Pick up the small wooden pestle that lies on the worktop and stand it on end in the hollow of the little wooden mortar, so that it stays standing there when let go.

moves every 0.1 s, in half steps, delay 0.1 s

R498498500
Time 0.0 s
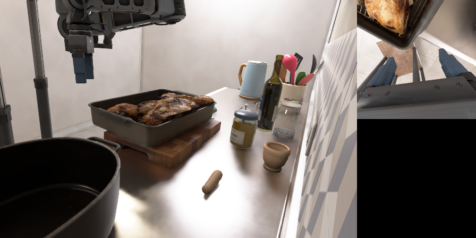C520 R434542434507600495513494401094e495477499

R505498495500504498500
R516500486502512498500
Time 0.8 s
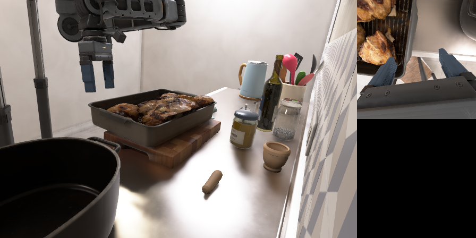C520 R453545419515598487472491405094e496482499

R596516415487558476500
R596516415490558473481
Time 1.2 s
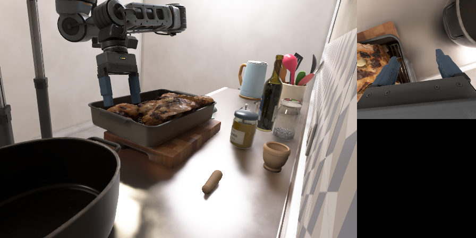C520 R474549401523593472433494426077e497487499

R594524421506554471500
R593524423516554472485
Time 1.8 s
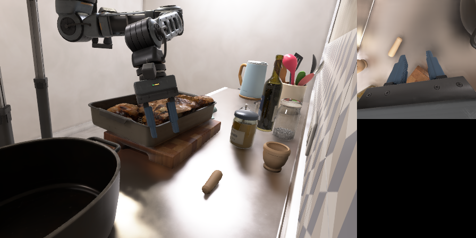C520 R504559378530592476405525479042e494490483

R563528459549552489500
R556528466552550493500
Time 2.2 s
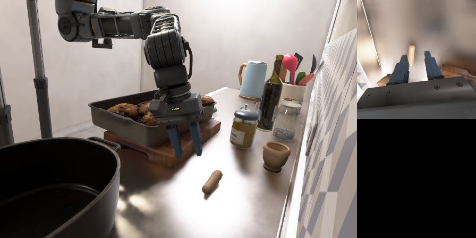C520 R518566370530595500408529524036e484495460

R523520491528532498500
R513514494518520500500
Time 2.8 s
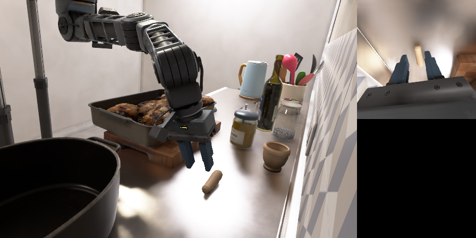C520 R523571368531594512415522548036e473502445

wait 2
R494494503
R494492503
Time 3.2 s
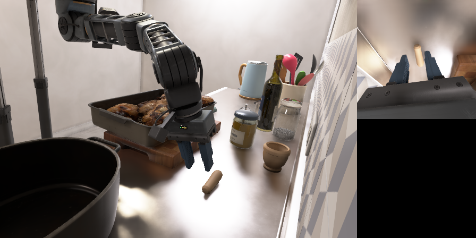C520 R523571368531594512415522548036e473502445

hold
hold
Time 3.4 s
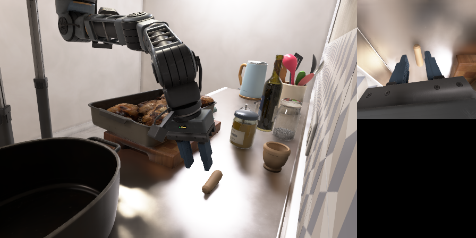C520 R522571368531594512415522548036e474501445

R505512507503500496500
R514532514507500493500
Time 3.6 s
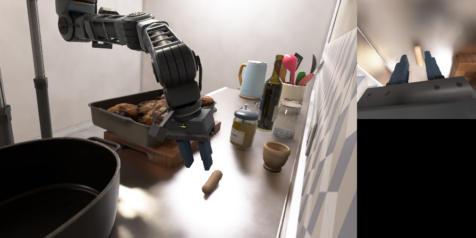C520 R522570368531594512415522548036e474501445

R522552517509498495500
R525560519509498495500
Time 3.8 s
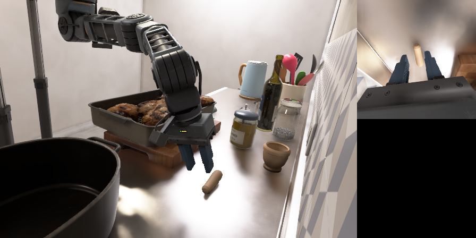C520 R524574370533593514416523548036e473504444

R522556517
R516542512
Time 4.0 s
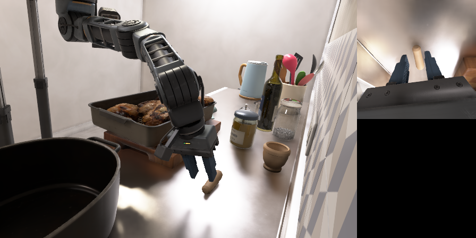C520 R527581371535592518415522548036e470509441

R511526509
R504516503
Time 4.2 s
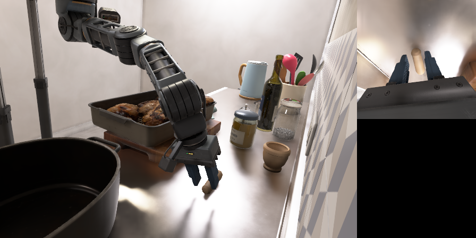C520 R529586373535592519415522548036e468513440

hold
R498498502
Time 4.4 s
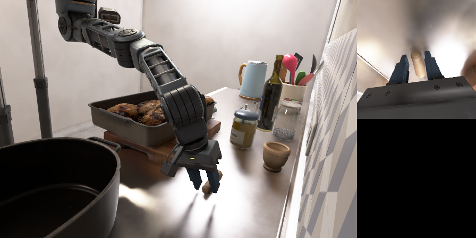C520 R530589373535592519416522549036e467515440

hold
hold
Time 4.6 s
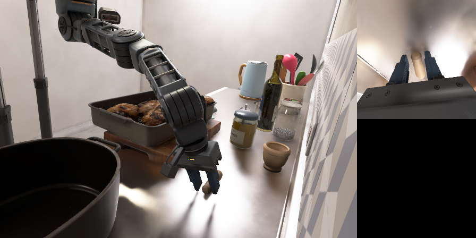C520 R530589373535592519416523549036e467515440

R498494500500500500497
hold
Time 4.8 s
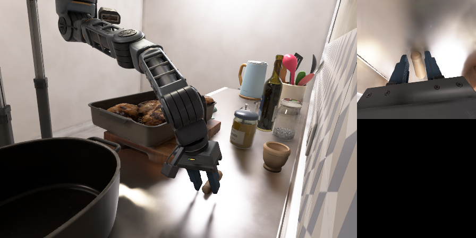C520 R530589373535592519416523549036e468515440

R496496501
R498496502500500498497
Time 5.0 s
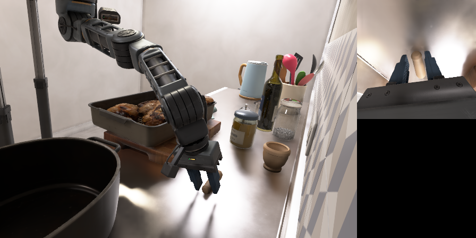C520 R530589373535592519416522549034e467515439

R498496502
R498496502500500500497
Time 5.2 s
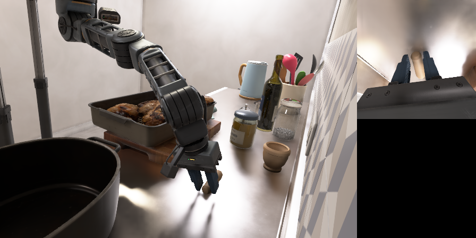C520 R530589373535592519416523549031e467515440

hold
R496496501500500500497
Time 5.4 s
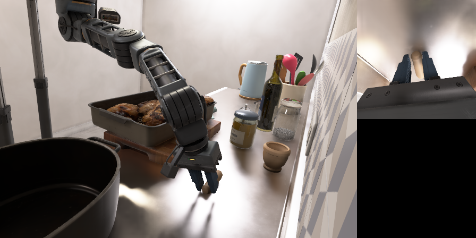C520 R530589373536592519416523549028e467515440

hold
R498496502500500500497
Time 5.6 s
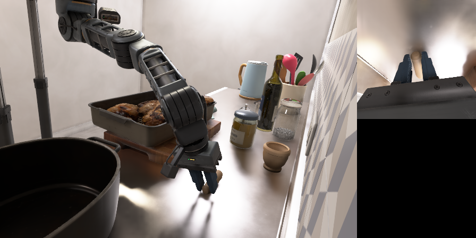C520 R530589373535592519416523549025e467515440

hold
R498496502500500500497
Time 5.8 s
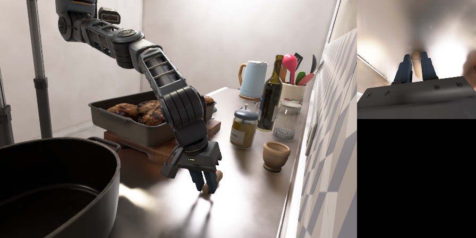C520 R530589373535592519416523549024e467515440

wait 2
R498492502
R498482502498500498500
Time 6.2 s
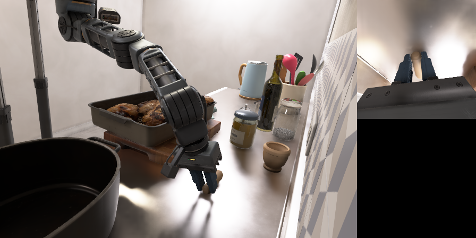C520 R530589373535592519416522549023e467515439

R503468504494498499500
R509450505482490498500
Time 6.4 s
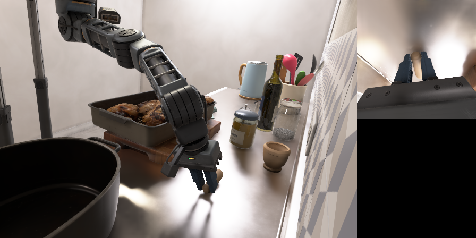C520 R530588373536592518416523549023e468514441

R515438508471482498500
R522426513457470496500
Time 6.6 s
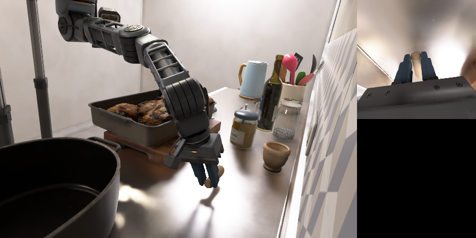C520 R531584373536592514414526545023e473510445

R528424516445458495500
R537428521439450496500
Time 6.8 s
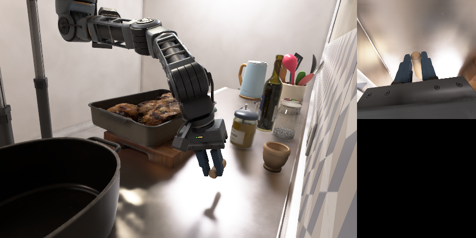C520 R533576374536593505411533532023e481503454

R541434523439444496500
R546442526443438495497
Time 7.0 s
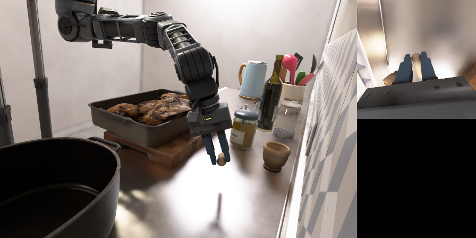C520 R538569377539592491408540507021e488498466

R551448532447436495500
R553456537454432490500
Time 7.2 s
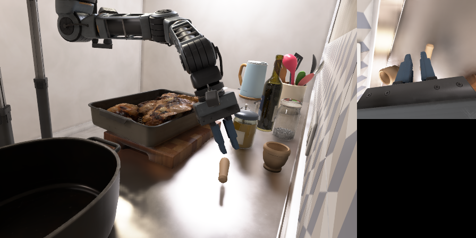C520 R543563379544588481411540479021e492495475

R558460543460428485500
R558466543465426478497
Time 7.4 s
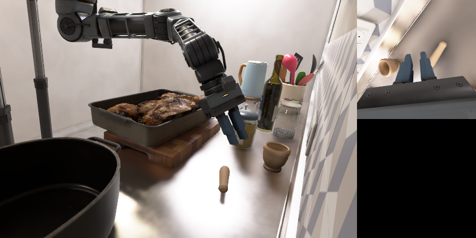C520 R549558383551583478421536451018e493493481

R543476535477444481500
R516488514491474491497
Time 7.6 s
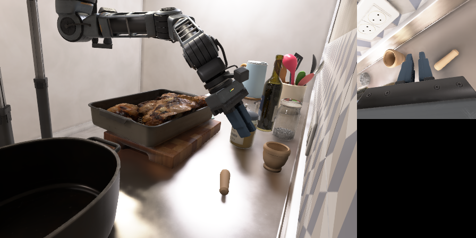C520 R555555388563576483440533427015e494492483

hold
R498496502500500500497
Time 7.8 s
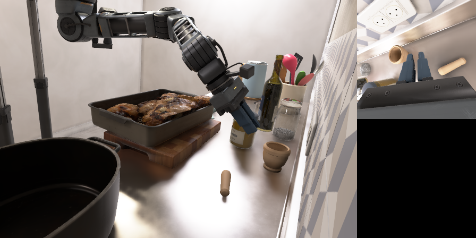C520 R558554390567573487450532420012e494492482

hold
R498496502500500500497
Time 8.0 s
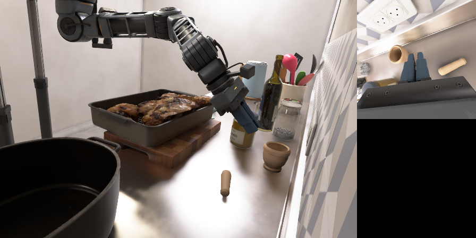C520 R558554390567573487450532420007e494493482

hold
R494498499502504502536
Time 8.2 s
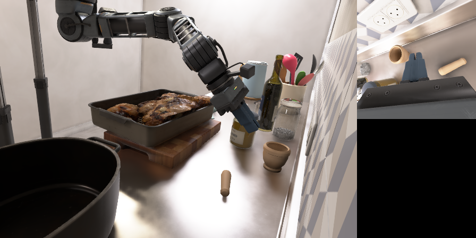C520 R558554390567573487450532420000e494492482

R488502498507512505500
R479508493515524508500
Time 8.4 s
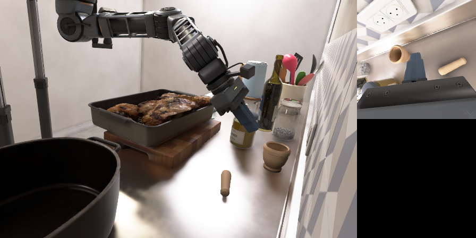C520 R557554390567573487449532421000e494493482

R468518488524538513500
R457528481529550518500
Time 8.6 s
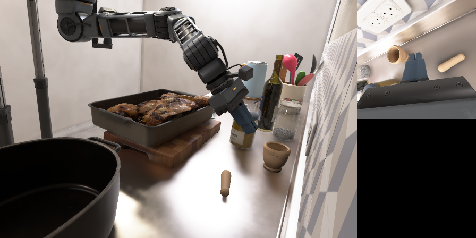C520 R556555389563576485442535427007e494492482

R453538482531558522500
R455542480529562520500
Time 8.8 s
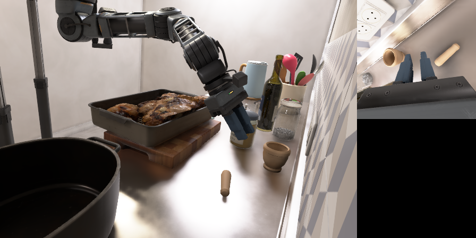C520 R552559387555582483427537442025e493493481

R459546479525564521500
R463552479521564519500
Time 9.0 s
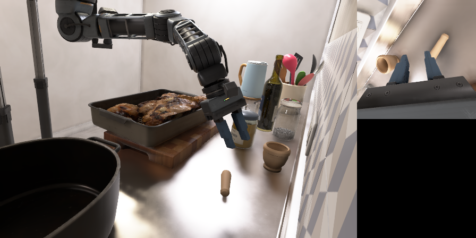C520 R547564385545588481414536464036e493495480

R471558482518564518500
R482560482514556514500
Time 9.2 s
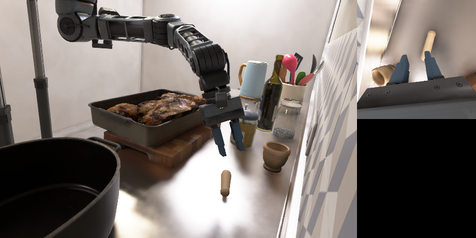C520 R543570382533592479406531488036e493500478

R492562483508540511500
R500558486505524505500
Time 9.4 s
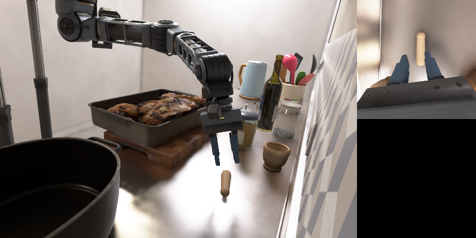C520 R541576380523595479404525510036e491505474

R505548489
R503534492500504500500
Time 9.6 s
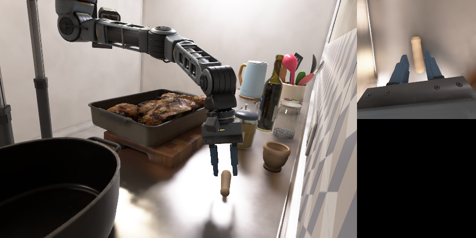C520 R542583379518596478405522520036e489510470

R503520496
R502508498
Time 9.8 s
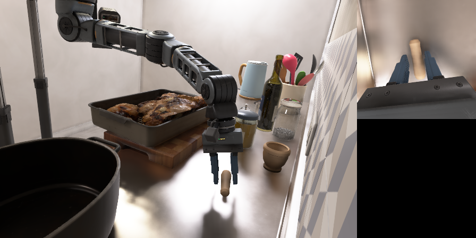C520 R542588378517596478405522521036e488514467

hold
hold
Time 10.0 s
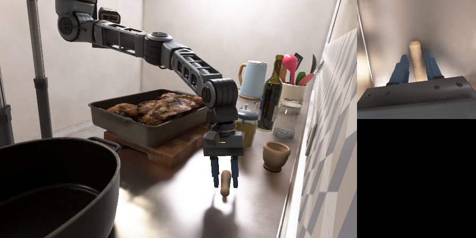C520 R542589377517596478405522522036e487515466

hold
R498494502500500500497
hold
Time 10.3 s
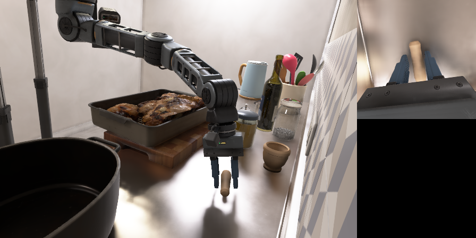C520 R543589377517596478405522521036e487515466

R498496500
hold
hold
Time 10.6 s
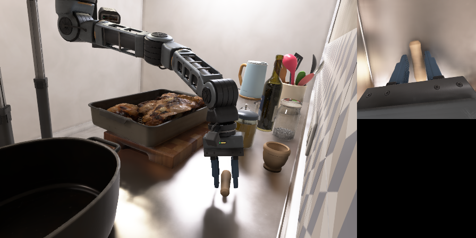C520 R543589377517596478405522521036e487515466

R496496503500500500497
hold
